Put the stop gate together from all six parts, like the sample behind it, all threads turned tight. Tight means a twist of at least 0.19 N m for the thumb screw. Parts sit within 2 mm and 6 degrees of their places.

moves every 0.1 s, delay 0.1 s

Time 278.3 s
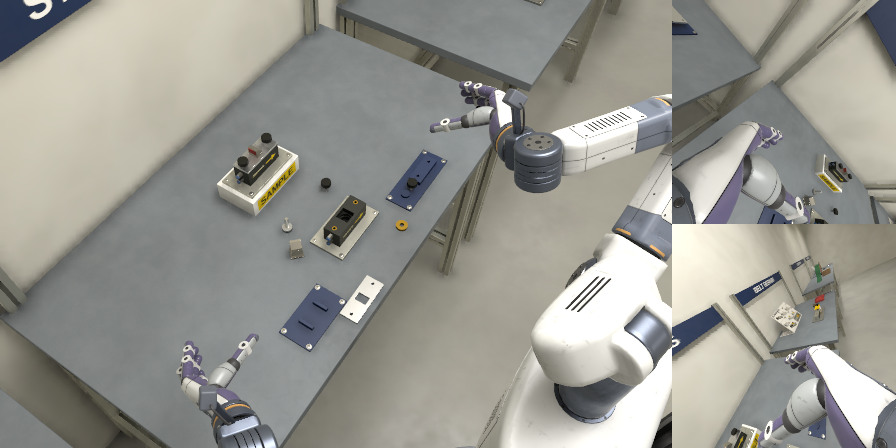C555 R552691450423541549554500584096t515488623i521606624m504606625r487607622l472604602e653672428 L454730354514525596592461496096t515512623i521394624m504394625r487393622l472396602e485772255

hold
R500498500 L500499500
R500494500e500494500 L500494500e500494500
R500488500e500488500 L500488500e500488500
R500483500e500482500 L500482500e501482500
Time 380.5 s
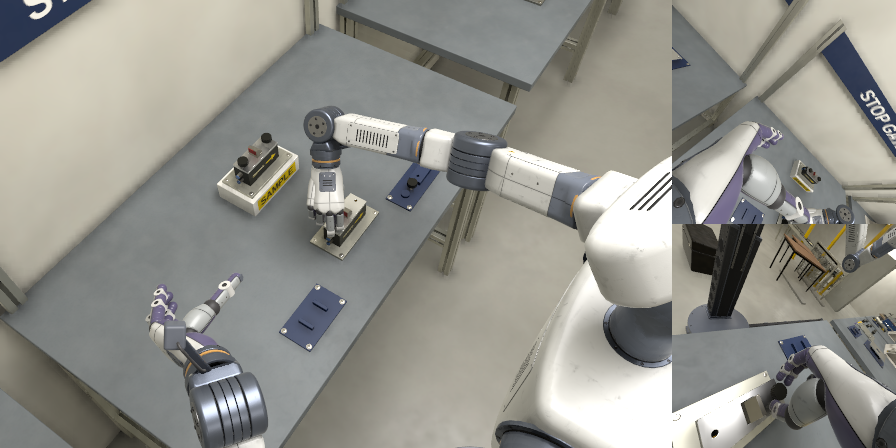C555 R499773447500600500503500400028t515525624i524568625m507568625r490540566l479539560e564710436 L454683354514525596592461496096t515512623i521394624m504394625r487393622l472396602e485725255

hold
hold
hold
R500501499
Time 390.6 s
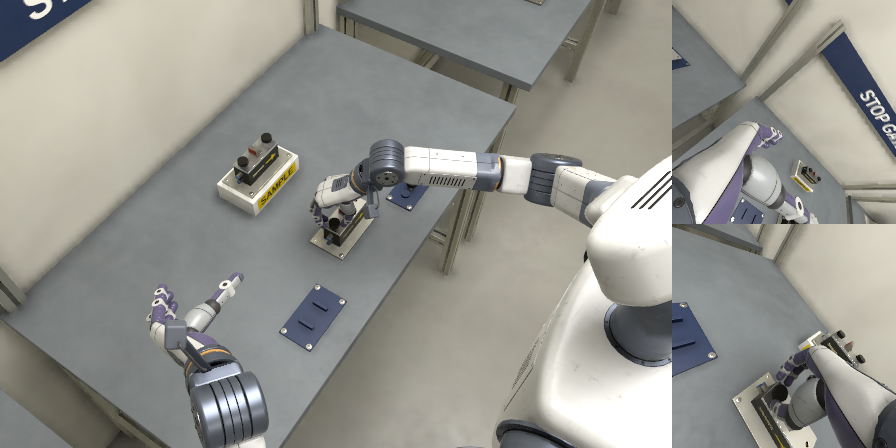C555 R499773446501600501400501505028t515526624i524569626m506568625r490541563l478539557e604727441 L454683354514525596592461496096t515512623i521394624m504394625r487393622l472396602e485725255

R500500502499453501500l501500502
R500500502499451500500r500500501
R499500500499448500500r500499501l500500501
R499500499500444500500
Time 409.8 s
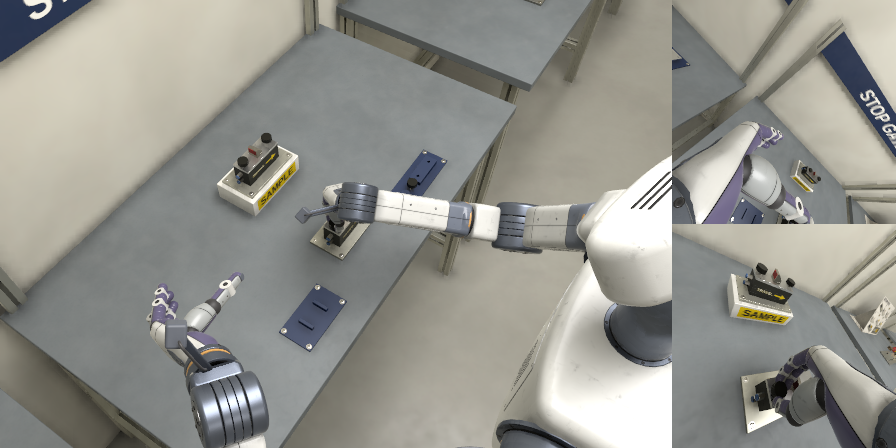C555 R500774447500600499473501596016t513532624i524563625m506561624r490543556l478541551e589742421 L454683355514525596592461496096t515512623i521394624m504394625r487393622l472396602e484725255

hold
Rt505517495i498490497m500494498
R497499499501498500500t502505499i499497499m501498499
R497499499501495500500t500499500i500501500m501501500
R498499499500485500500t500497500i500504500m500504500
R498499499500474500500t501496500i500504500m500504500
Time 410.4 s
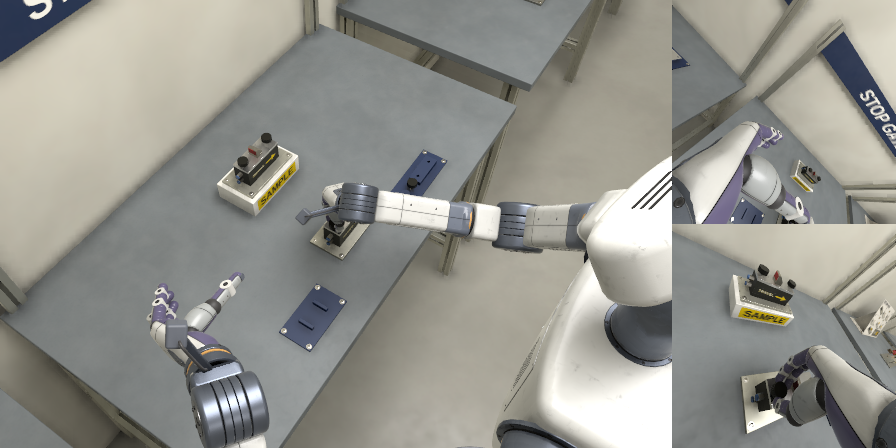C555 R499774447500600500470500595018t513530624i524564625m506562624r490543556l478541551e589742421 L454683354514525596592461496096t515512623i521394624m504394625r487393622l472396602e485725255

R498499500500461500500m500503500
R500500500499451500500i500501500
R501500500499446500500m500501500r500500501l500500501
R501500501500447501500t501499500m500502500r500500503l500499503
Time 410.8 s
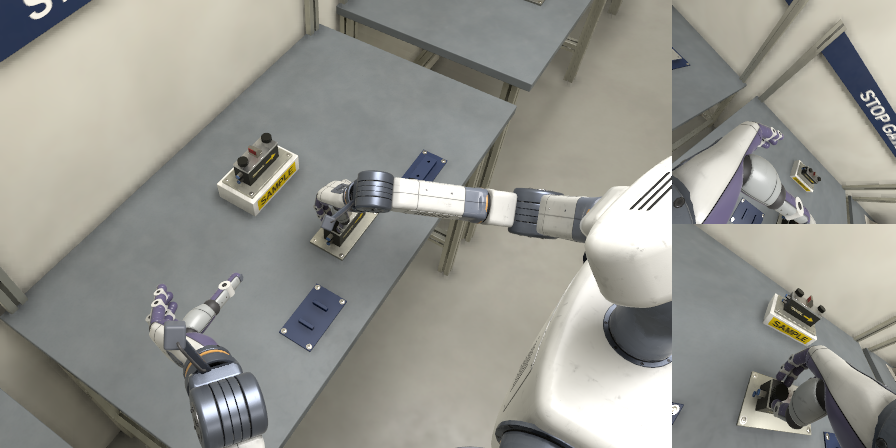C555 R499774447501600500427501568025t513527624i524568625m506566625r490543556l478541551e599738429 L454683354514525596592461496096t515512623i521394624m504394625r487393622l472396602e485725255

R500499502500457501500r500499503
R499499501499469501500r500498506l501498505
R499499500499484501500r500499504l500500503
Rr499500504l500500503e502494504
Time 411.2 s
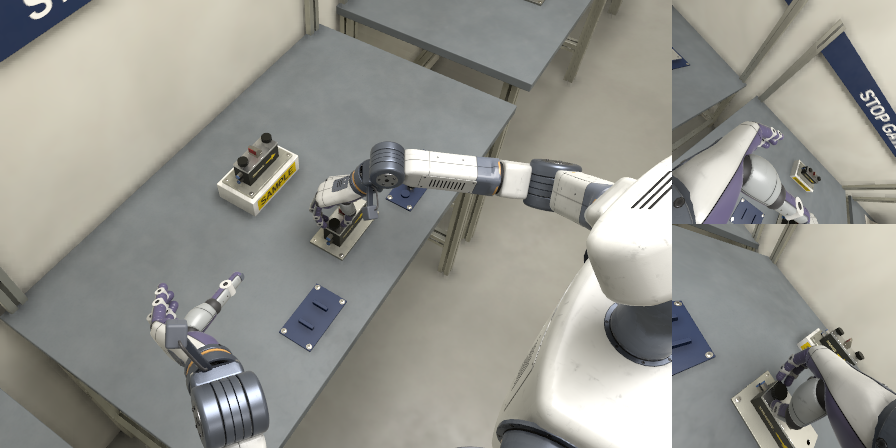C555 R499774447500600501401500512027t514526624i524568625m506568625r490541560l478540554e605730438 L454683354514525596592461496096t515512623i521394624m504394625r487393622l472396602e485725255

Rt501500500r500500502l500500502
Rr500500502
hold
R500501500500499500500r500499502l501500501
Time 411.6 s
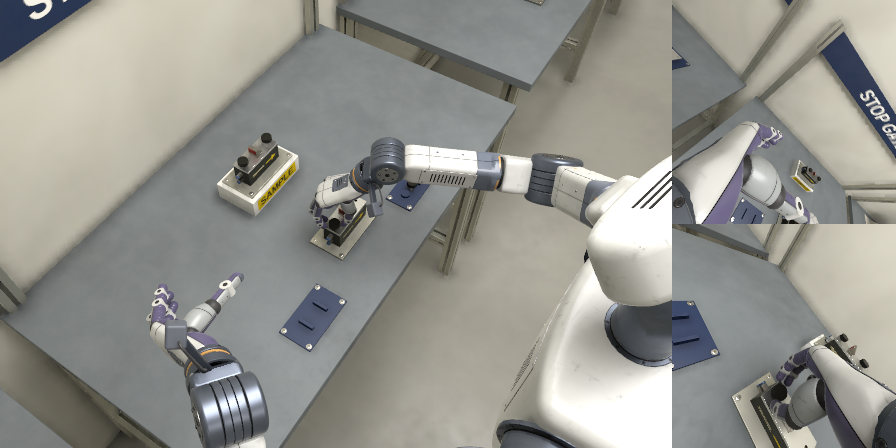C555 R499774447500600500400500508027t515526624i524568625m506568625r490541564l478540558e605728439 L454683354514525596592461496096t515512623i521394624m504394625r487393622l472396602e485725255

R500500500500500500500t500504500i500496500m500496500l501499502
R500500500500504500500
R500500500500509500500t500504500i500495500m500496501
R500500499500519500500t499500500i500499500m500499501
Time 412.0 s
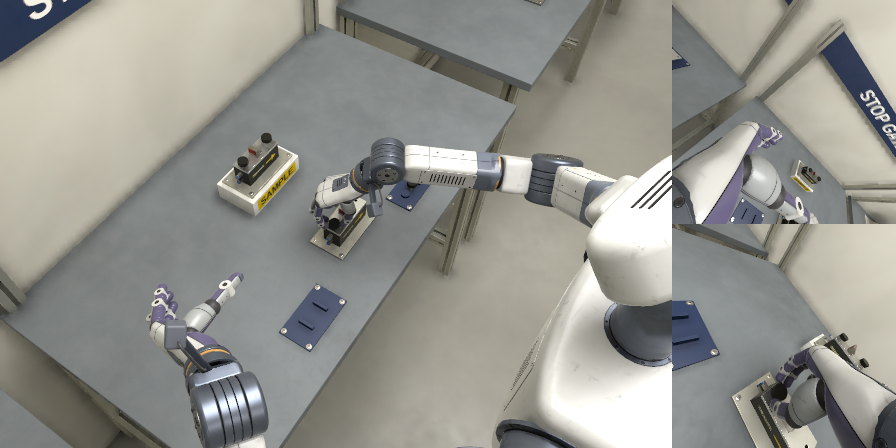C555 R499774447500600500400500510023t515527624i524565625m506565625r490540566l479539560e605729439 L454683354514525596592461496096t515512623i521394624m504394625r487393622l472396602e485725255

R500500499500529500500t501511498i499496499m500497499r500500499l500501499
R500500500500533500500t503524492i498490496m499491495r500500497l500500498
R500500500500534500500t505534485i497484494m499485492l501500497
R499500500500534500500r500500497l501500497
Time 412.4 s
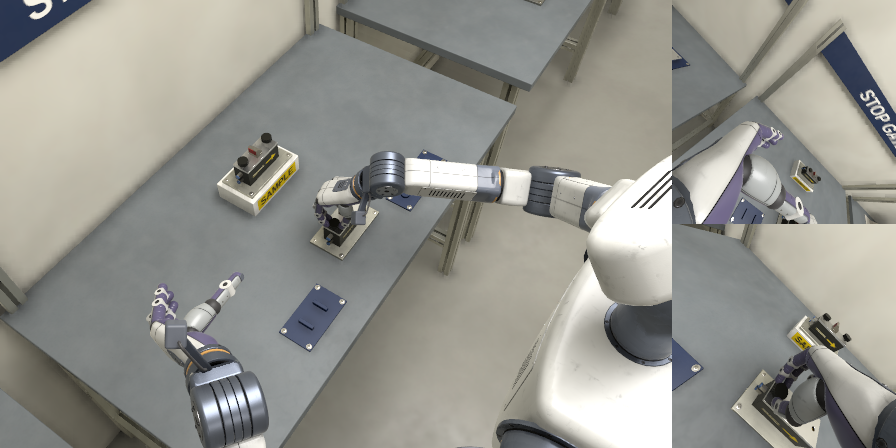C555 R499774447500600500410500544017t514530624i524562625m506563625r490540565l479539559e604734435 L454683354514525596592461496096t515512623i521394624m504394625r487393622l472396602e485725255

R499500501500534499500t505532486i498484494m500484493r500500497
R499500501500536499500r500500497l500500497
R499500501501536499500t506530487m499485494r500500497
R500500501501531500500t507527489i497488496m499486494r500500497l500500498
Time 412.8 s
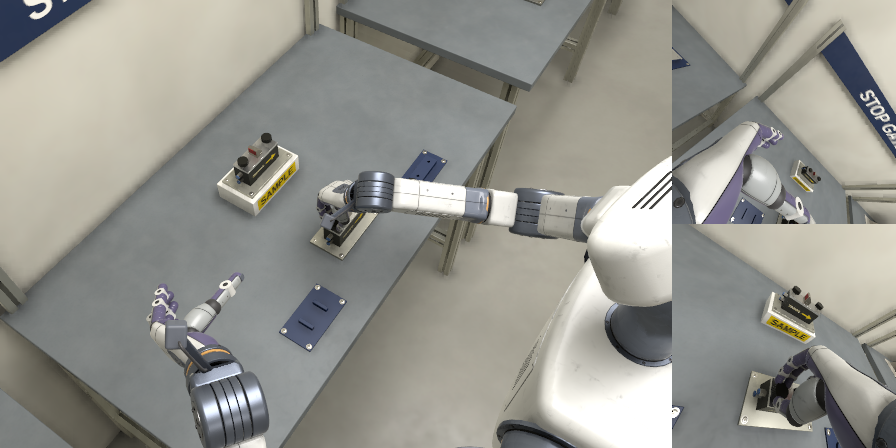C555 R499774447500600499442501581015t512532624i524561624m507563625r490540561l479539555e596740426 L454683354514525596592461496096t515512623i521394624m504394625r487393622l472396602e485725255

R501500501500523500500t508524491i497491497m499489495r500501497l500501498
R501500501500513499500t509520493i498492497m500490496
Rt509518495i498493498m499491497l500501498
Rt509516495r499501499
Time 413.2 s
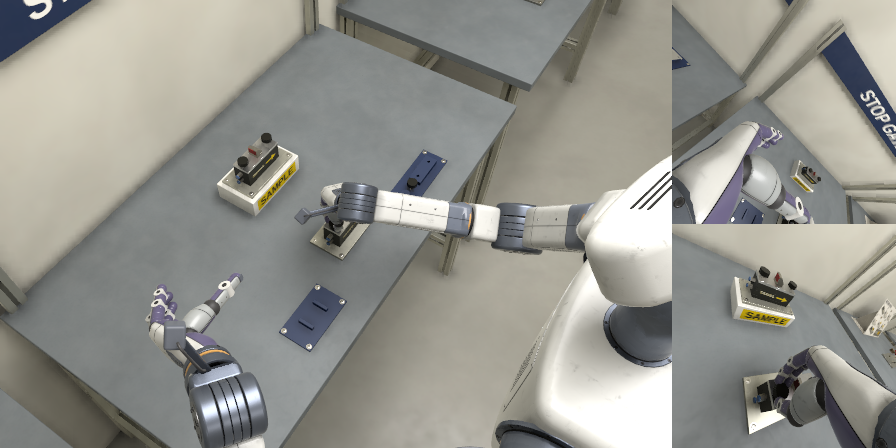C555 R499774447500600500472500596016t510532623i524561625m507564625r491541558l479540553e588742420 L453683354514525596592461496096t515512623i521394624m504394625r487393622l472396602e485725255

Rt509516495i498494498l500501499
Rt509514496m500492497
R501500500500499500500t504507499i499497499m500496499
R501499500500498500500t499500500i501500500m500501500r501500500l500499500e503498505
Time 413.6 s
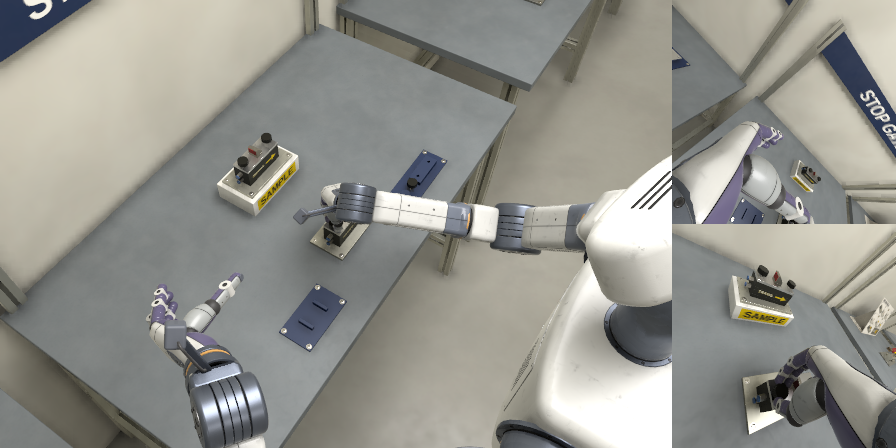C555 R499774447500600500472500596016t512531624i524561625m506564625r490541557l478541551e588742420 L454683354514525596592461496096t515512623i521394624m504394625r487393622l472396602e485725255

R501499500500491500500t499498500i500502500m500503500
R501498500500481500500t500496500i500504500m500504500
R500498500500466500500t500496500i499504500m500504500
R500499500499451500500i500503500m500501500
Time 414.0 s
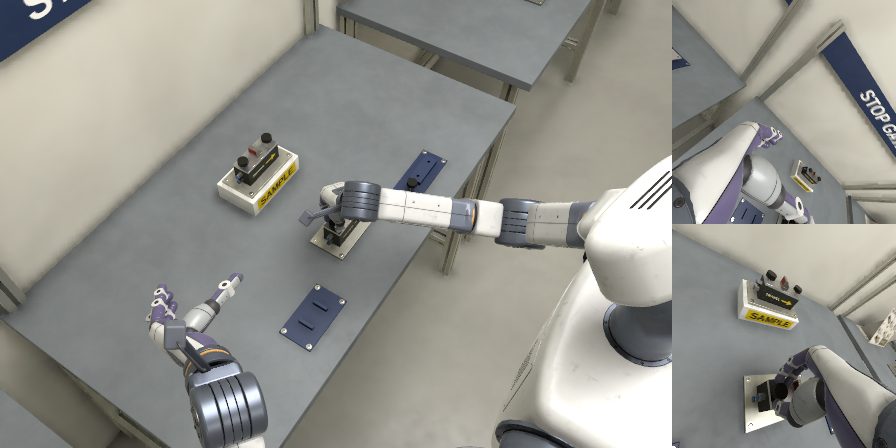C555 R499774447500600500460500591022t511528624i524564625m506566625r491541557l478540551e592741423 L454683354514525596592461496096t515512623i521394624m504394625r487393622l472396602e485725255

R500499500499444500500t502498500i500502500r499499504l501500502
R500499500499443501500t503499500l501499505
R499499499499445501500t503500500i500501500m500501500l500499504
R499499499499449501500m500501500r500500505
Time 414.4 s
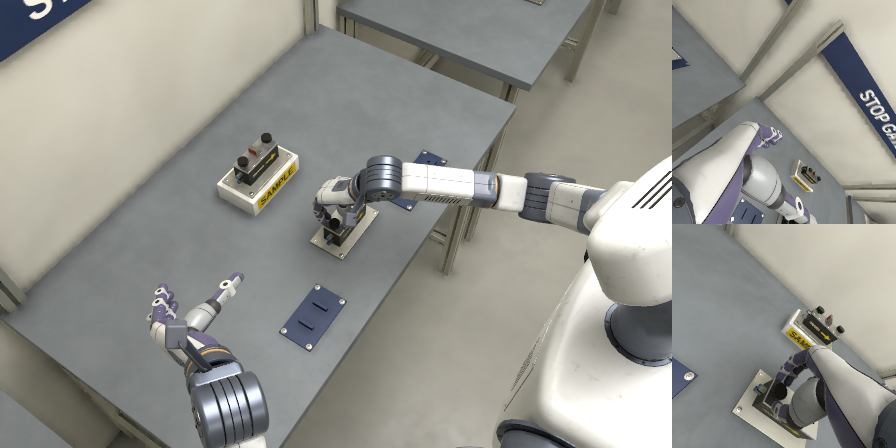C555 R499773447502600500408501540027t513525624i524567625m506568625r490540560l479540554e603733435 L454683354514525596592461496096t515512623i521394624m504394625r487393622l472396602e485725255

R499499500499452502500i500501500l500500502e494476519
R499501500499459502500r500500504
R500503501499467501500l501500502
R500503499499479501500t501500500
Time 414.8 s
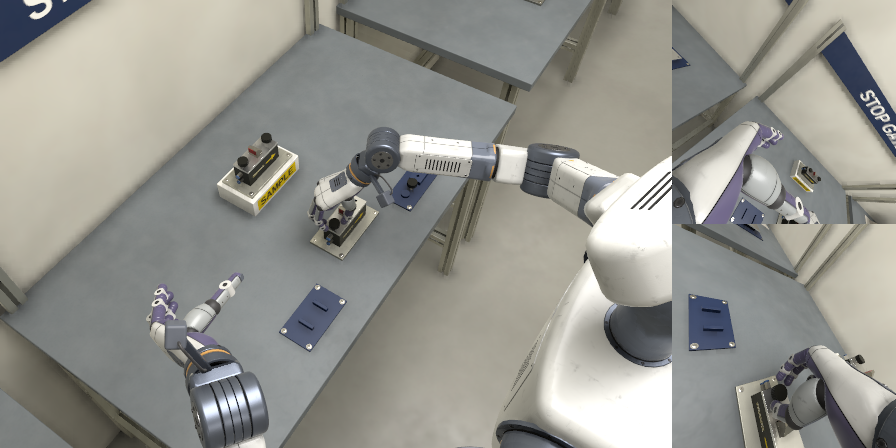C555 R499774447501600501403501474028t514525624i524568625m506569625r490540565l478539557e602724442 L454683354514525596592461496096t515512623i521394624m504394625r487393622l472396602e485725255

Rl500500502
hold
hold
hold
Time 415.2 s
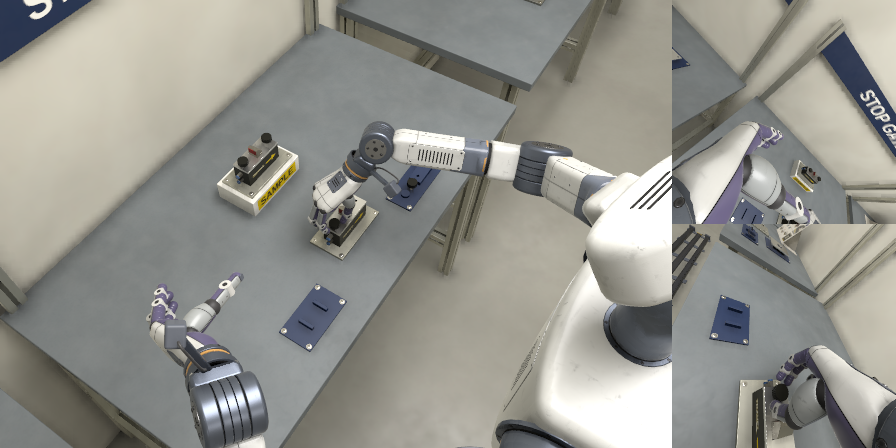C555 R499774447500600500410500456028t515525624i524568625m506569625r490540566l478539559e599724442 L454683354514525596592461496096t515512623i521394624m504394625r487393622l472396602e485725255

hold
hold
R500501500
hold
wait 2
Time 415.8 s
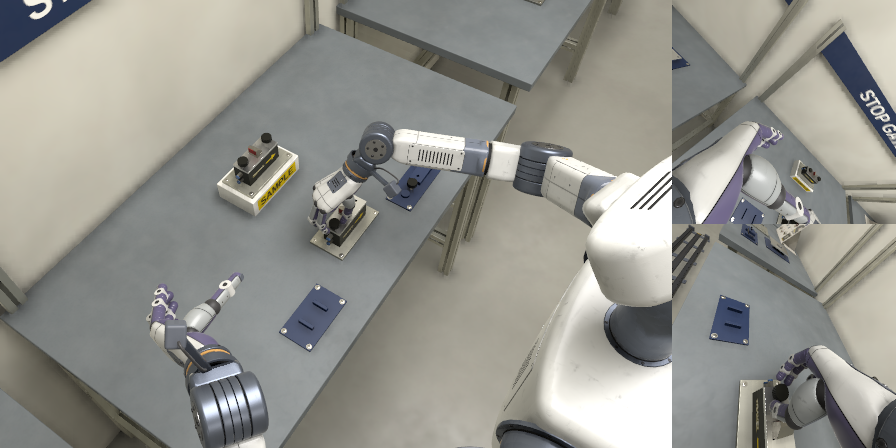C555 R499774447500600500410500457028t515525624i524568625m506569625r490540566l478539559e599724442 L454683354514525596592461496096t515512623i521394624m504394625r487393622l472396602e485725255

Rt500505500i500496500m500495500
hold
Ri500496500m500495500
Rt500499500i500496500m500495500
Ri500496500
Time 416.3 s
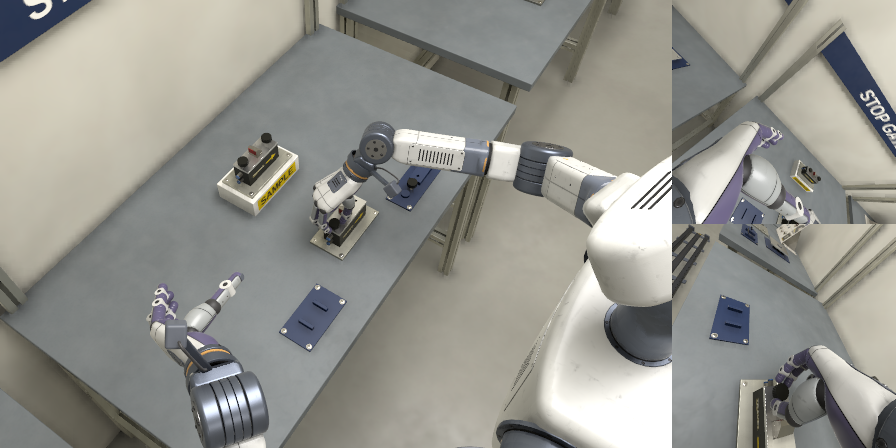C555 R499774447500600500410500457021t515528625i524564625m506564625r490540566l478539559e599724442 L454683354514525596592461496096t515512623i521394624m504394625r487393622l472396602e485725255

Rt500501500i500498501m500499500
Rt501512497i499498499m500497498r500500499l501500499
Rt502520494i499495497m499493496r500500497l501500497
R500500500500501500500
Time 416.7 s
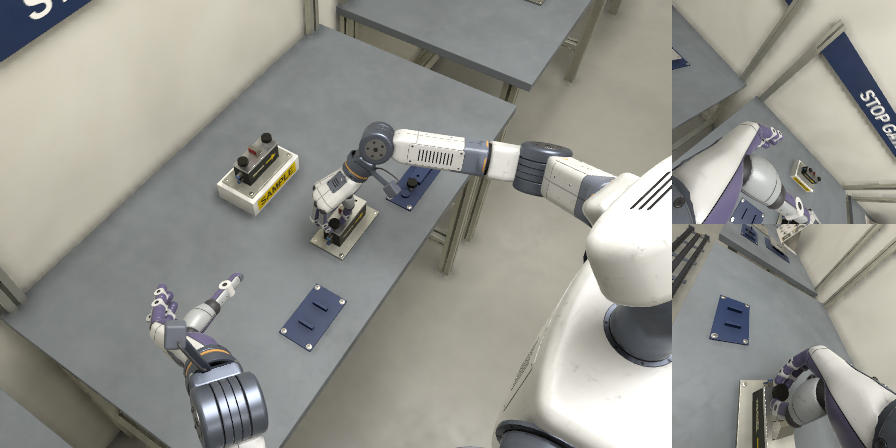C555 R499775447500600500410500457018t515528624i524561625m506562625r490540565l479539559e599724442 L454683354514525596592461496096t515512623i521394624m504394625r487393622l472396602e485725255

R499500500500504500500t502520494i499493498m499491496r500500497l501500497
R499499500500509500500t502523493i498491498m500489496r500500497l501501498
R499499499500515500500t503526491i498490497m500488495l501501498
R499499500500520500500t504529488i498488495m500486493r500500497l500500498
